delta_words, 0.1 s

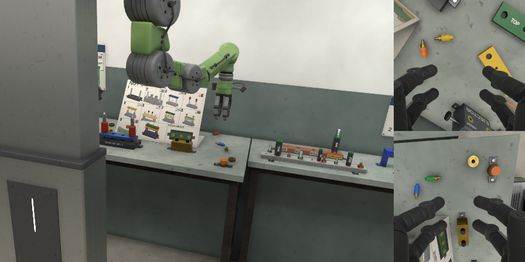R 130 314 1266, 0 100 0, -26 0 -97, 38, tips 19 -27 146, 18 27 147, -18 26 146, -18 -26 147. L -502 336 1468, 0 100 -2, -90 0 -44, 59, tips 18 38 146, 18 -37 147, -18 -37 147, -18 38 147. Base. Camera 499, 2 30 96, 100 -7 0

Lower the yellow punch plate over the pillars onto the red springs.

R right 0 tipaway 0 close 1t500499500i500500500m500499500r500500500 L left 51 down 36 near 4 tipaway 1 ccw 17 open 1t500500500i500500500m500500500r500500500 B500500500
